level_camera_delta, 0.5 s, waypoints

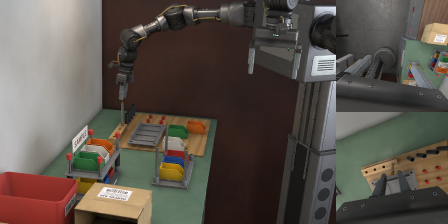R -191 647 2090, -10 99 2, 24 0 97, 30. L 307 294 1239, 0 100 0, -95 0 32, 110. Base. Camera 840, 1 33 95, 100 -4 0

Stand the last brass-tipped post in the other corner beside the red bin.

R500555501500501500500 B500500500
